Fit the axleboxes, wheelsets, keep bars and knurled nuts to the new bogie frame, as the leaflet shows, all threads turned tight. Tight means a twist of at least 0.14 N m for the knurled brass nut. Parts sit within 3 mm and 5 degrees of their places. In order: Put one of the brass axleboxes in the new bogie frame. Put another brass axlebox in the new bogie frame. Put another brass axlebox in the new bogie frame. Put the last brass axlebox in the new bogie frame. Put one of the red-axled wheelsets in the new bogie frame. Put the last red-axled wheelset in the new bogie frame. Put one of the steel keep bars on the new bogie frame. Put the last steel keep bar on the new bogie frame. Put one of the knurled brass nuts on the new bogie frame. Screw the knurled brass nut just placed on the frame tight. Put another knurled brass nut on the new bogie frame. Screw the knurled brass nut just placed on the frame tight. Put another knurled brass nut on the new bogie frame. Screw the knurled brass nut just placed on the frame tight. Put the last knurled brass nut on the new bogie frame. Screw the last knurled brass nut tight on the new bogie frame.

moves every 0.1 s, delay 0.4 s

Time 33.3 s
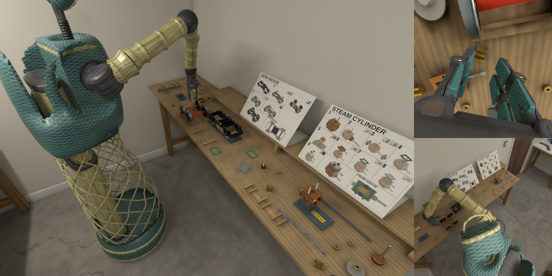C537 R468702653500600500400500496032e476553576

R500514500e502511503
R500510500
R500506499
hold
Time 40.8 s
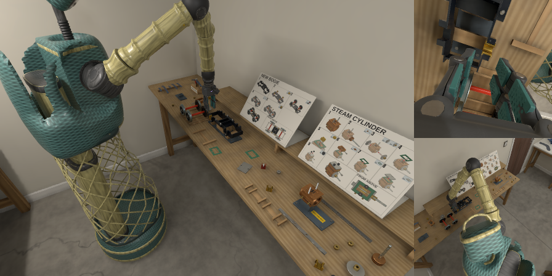C537 R501678591503600503416504446037e489524518

R492461533503490496500e490488499
R493461533503491496500
R493463530502492497500
R493466529502492497500
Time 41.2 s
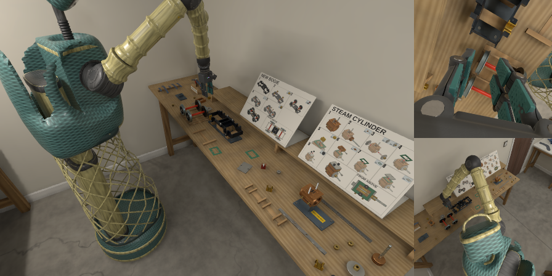C537 R497660605508599508425512435037e483515518

R494471525503493497500
R495478519502494498500
R498487510
R500496503
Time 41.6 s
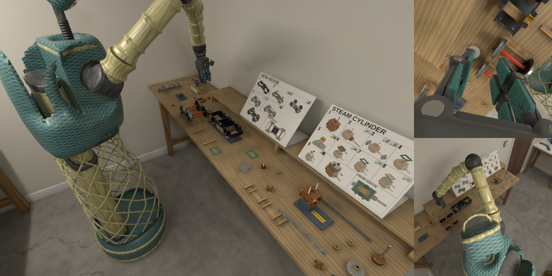C537 R494644619512598513436518426037e478510519

R500500501501500500500
hold
hold
hold
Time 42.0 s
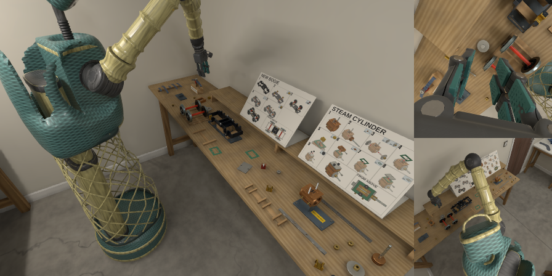C537 R493637624513598516440521423037e477509519

B500500497
B500500490
B500500483
B500500477
R500499498 B500500470
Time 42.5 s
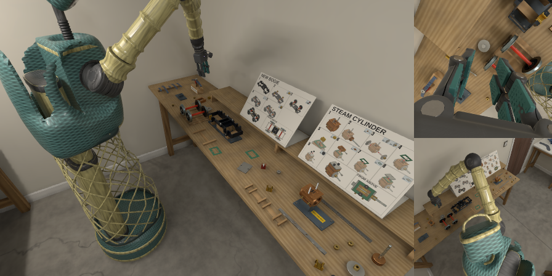C537 R492637624513598516440521423037e477509519

B500500464
R500500499e502502498 B500500458
Re502502498 B500500452
B500500447
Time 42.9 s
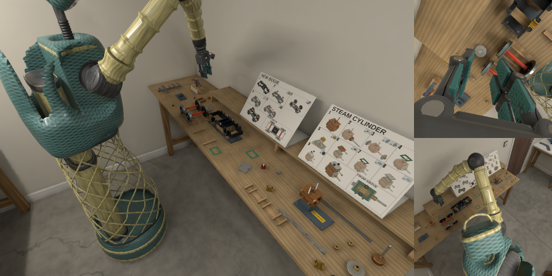C537 R498637614514598515436521427037e476508508

R500499499 B500500442
B500500437
B500500432
B500500428
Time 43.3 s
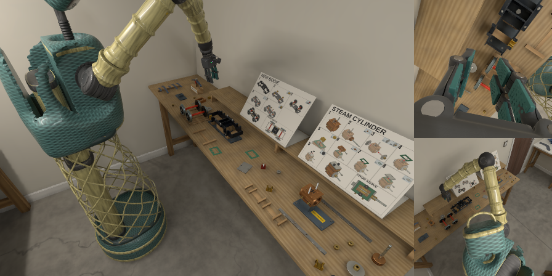C537 R510638590516598513426521436037e473509487

B500500425
B500500423
R499499500 B500500421
B500500419
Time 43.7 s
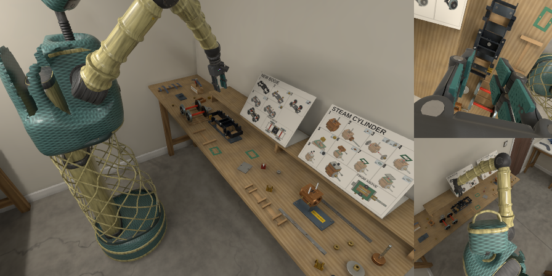C537 R520637553519598510415521452037e463509458

B500500417
R499500500 B500500417
B500500417
B500500418
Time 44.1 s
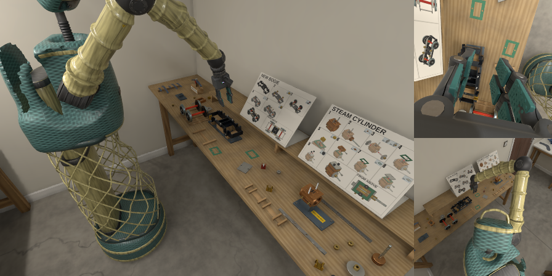C537 R523637507520598505406521474037e444509428

B500500419
B500500421
B500500423
B500500425
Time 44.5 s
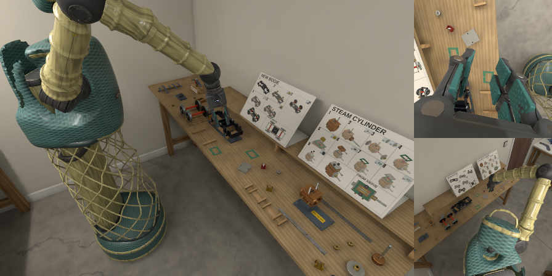C537 R513638458521598500402521499037e417509402

B500500429
B500500432
B500500437
R501499501 B500500441
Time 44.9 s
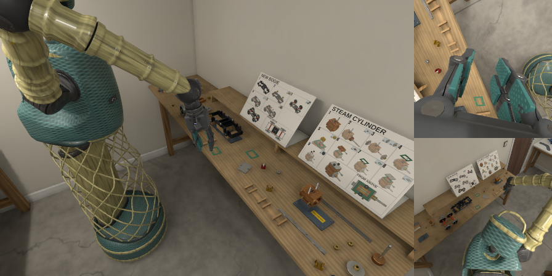C537 R493638416521598495405521522037e386509385

B500500446
R501500502 B500500452
B500500458
B500500464
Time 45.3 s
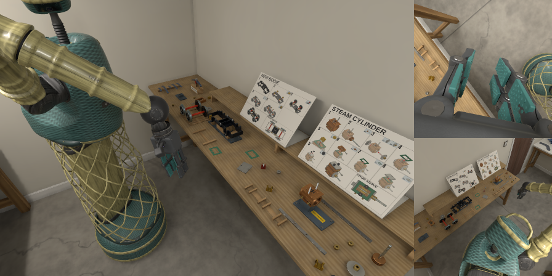C537 R468637386519598491411521541037e359509377

B500500469
B500500476
R501500501 B500500483
R502500501 B500500490
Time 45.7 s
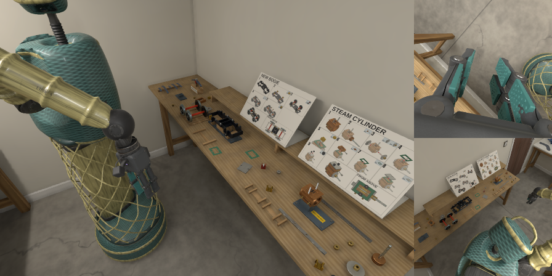C537 R448637368518598488418521553037e340509375

B501500496
B506500500
B515500501
R502501499 B525500501
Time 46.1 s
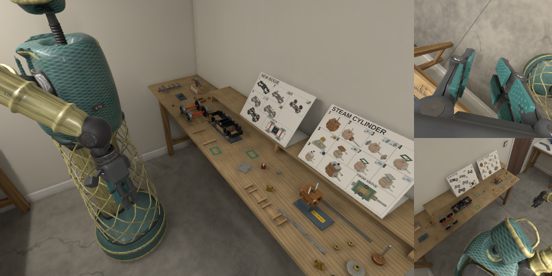C537 R437637361517598487422521559037e332509374

B534500501
B542500501
B549500500
B554500500
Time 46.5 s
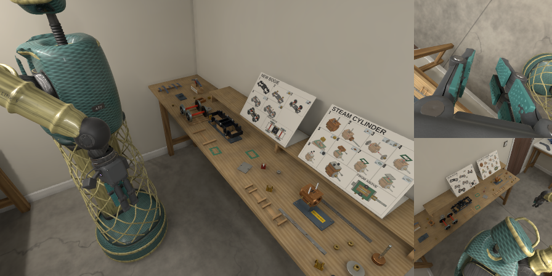C537 R440637358517598486422522559037e337509370

B557500501
B559500501
B559500501
B556500501
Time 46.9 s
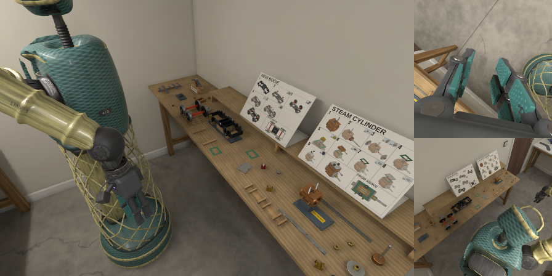C537 R455637345517598487422521559037e352509356

B552500500
B546500500
B538500501
B529500501
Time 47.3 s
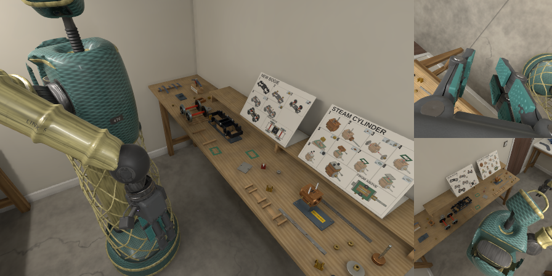C537 R475638327517598487422521559037e372509339

B520500500
B510500500
B503500503
B500500511
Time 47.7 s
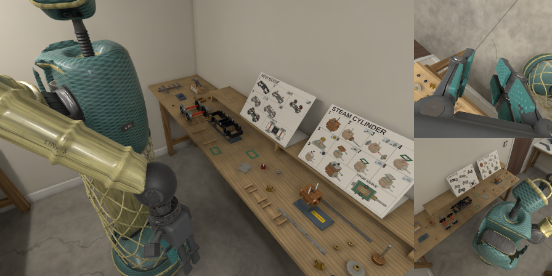C537 R490638315516598487422521559037e385509328

B499500521
R503501501 B499500530
B500500540
B500500548
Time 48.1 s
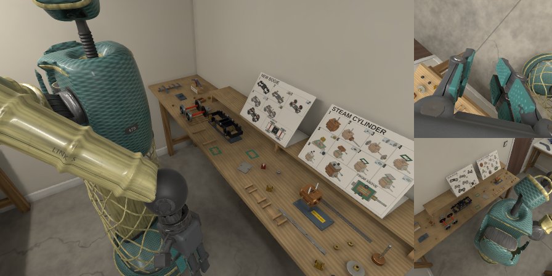C537 R493637313517598487421521558037e389509326

R501499502 B499500555
B499500562
R501499502 B500500569
B500500573
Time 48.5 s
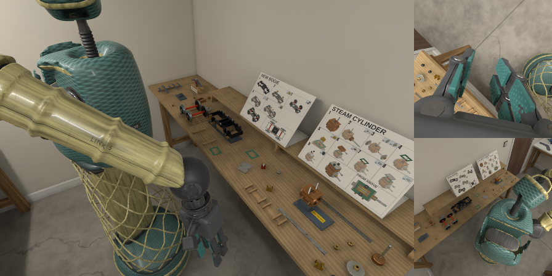C537 R510638325518598489416521549037e406509327

B500500576
B500500578
B500500580
B500500579
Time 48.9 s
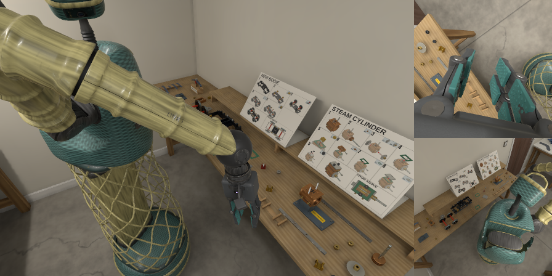C537 R536637353520598493408521532037e436509335

B500500577
B500500574
B500500569
B500500564
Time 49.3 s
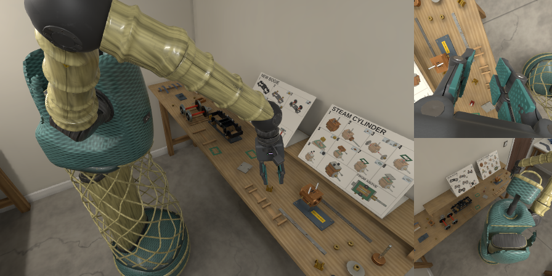C537 R560637393521598498403521509037e467509351

B500500558
B500500550
B500500542
R499499499 B500500533
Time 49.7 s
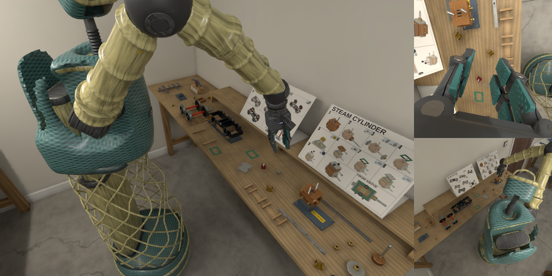C537 R573637434521598502403521487037e491509372

R499499498 B500500524
B500500514
R500500498
hold
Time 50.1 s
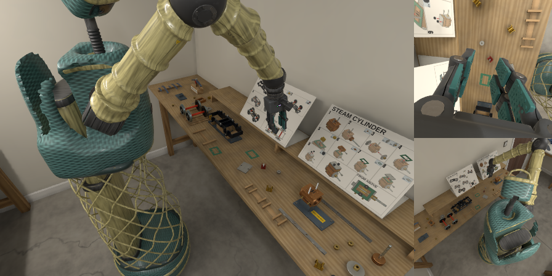C537 R577637462520598505406521473037e503509387

hold
hold
hold
R500501501
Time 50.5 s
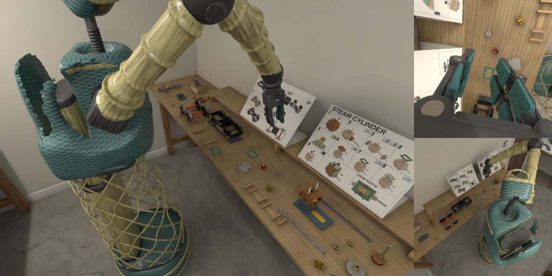C537 R577637468520598506407521469037e506509389

R500505500e500505500
R500511500e500512500
R499518500e500518500
R500523500e501521501
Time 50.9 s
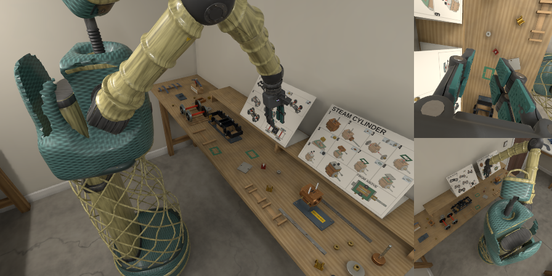C537 R577637468520598506407521469037e506509389

R500525500e502522502
R500522501e501520501
R499519501e500519500
R499518500e499519500
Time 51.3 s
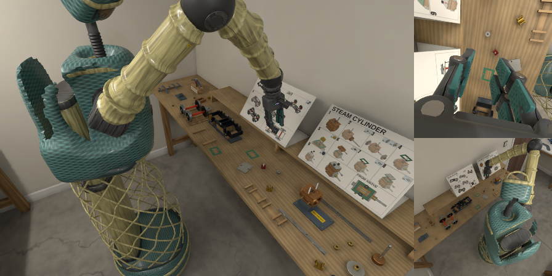C537 R577644468520598506407521469037e506516390

R500520501e500520501
R500520501e501521501
R500519501e500520500
R499519500e500520500
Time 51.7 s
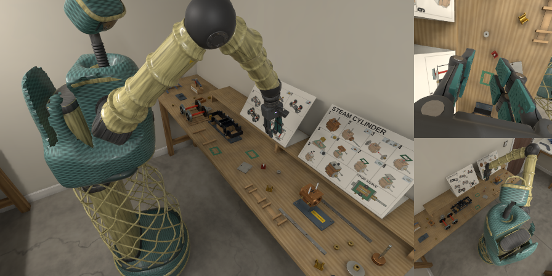C537 R577654468520598506407521469037e506525390

R499518500e499520499
R500513500e497519497
R500506501
hold
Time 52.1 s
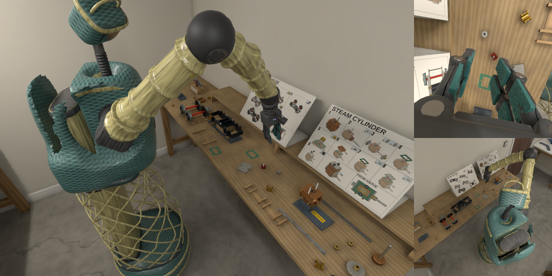C537 R577663468520598506407521469037e506534390

hold
hold
hold
R499505492502511502500
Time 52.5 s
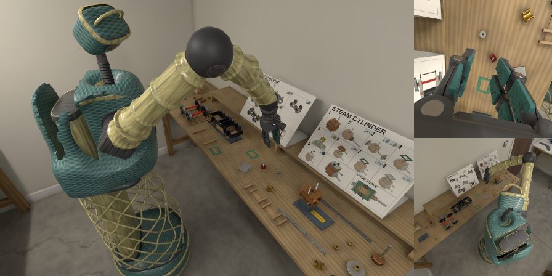C537 R577667468520598506407521470037e505539389

R498509485504523503500
R498511483505528503500
R498510484504529504500
R498510484504529504500e499498505
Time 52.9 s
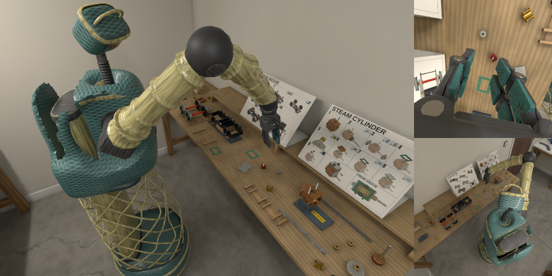C537 R577668468520598506406521472037e505538390

R499510485504529504500
R498509486504529504500
R498508487503529504500
R498508487502529503500
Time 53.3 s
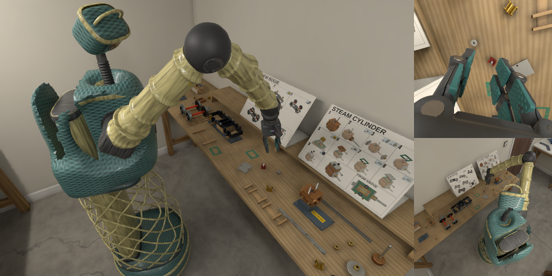C537 R576672460516599505402515515037e504537392

R498508486502530503500
R498508486502530503500e501498510
R499508486502529503500e501499509
R499509487502529503500e502498513
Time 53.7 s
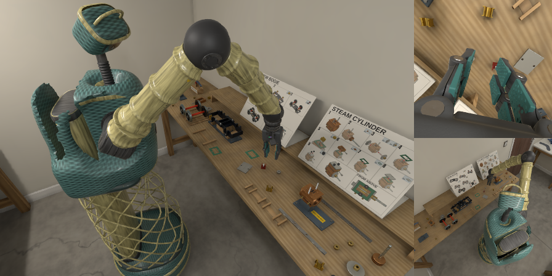C537 R576677454512599504418507557037e504535397

R498509488501529503500e502498514
R497508487501529503500e502499514
R497509486501530503500e502500514
R498510484500530503500
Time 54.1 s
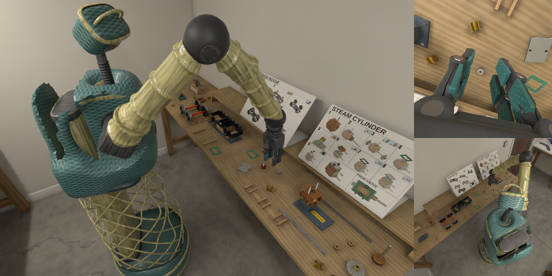C537 R575681447508600503452502588037e504534402

R498511484500529503500
R498510485500527502500
R499509485499524502500
R499505491499514501500
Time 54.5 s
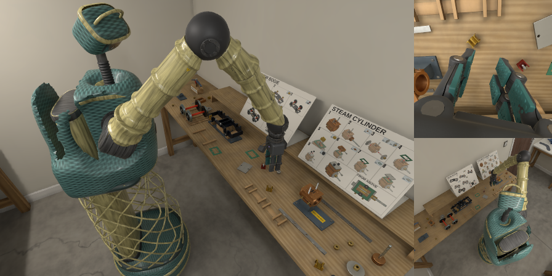C537 R574685441504600501496499600037e505534408

hold
R499499500500500500500
hold
R500501500
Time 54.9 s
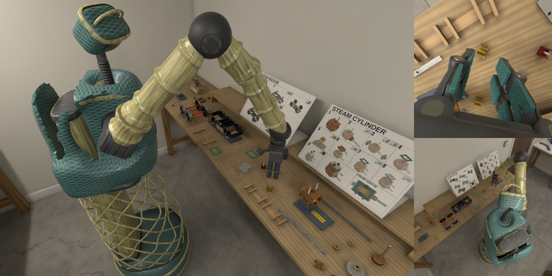C537 R574689435500600500534500594037e506534412

R500509501
R500518502
R500525502500501500500
R500528501
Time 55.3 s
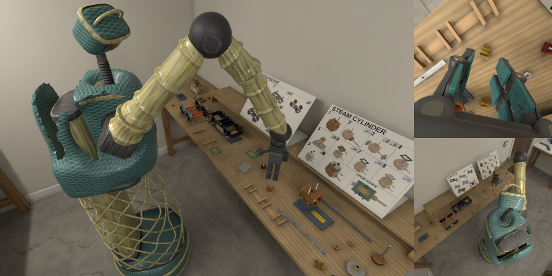C537 R574689434500600500535500594037e506534412

R499530501500501500500
R500528502
R500525502e514517502
R499521502
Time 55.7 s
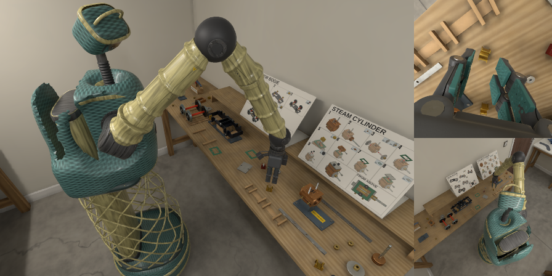C537 R574698435500600500536500593037e512540415

R499516501
R500511500
R500506500
R499502500
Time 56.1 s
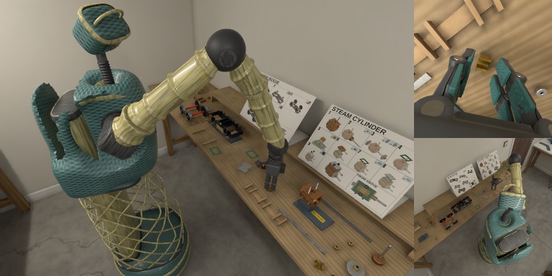C537 R574710436500600500537500593037e519548417

hold
hold
hold
hold
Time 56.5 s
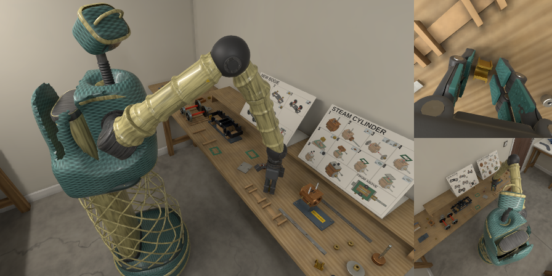C537 R574715436500600500537500593037e520550418

R500500500500500500464
hold
hold
hold
hold
